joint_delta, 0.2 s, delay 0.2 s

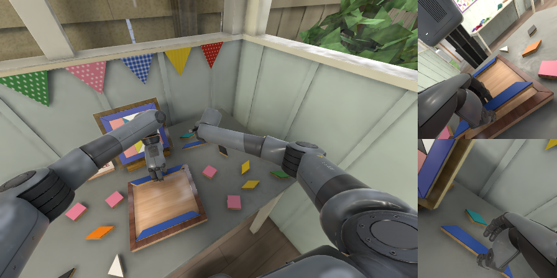R joints 51 39 -59 74 37 -53 49, 724 -167 46, 0 0 -100, 100 6 0, 39, tips 17 19 123, 26 74 124, 6 74 124, -13 41 66. L joints 69 23 -65 60 102 -108 -124, 544 66 68, -1 0 -100, 100 9 -1, 21, tips 17 -28 124, 25 -65 125, 6 -65 125, -13 -41 61. Torso joints 705. Base. Camera 129 -25 624, 69 -22 -69, -30 -95 0

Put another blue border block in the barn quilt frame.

R499500500501500500500501t500500500i500500500r500500500 L500496499495496501496485t501495499i500502499m500502499r500500500 B500500500
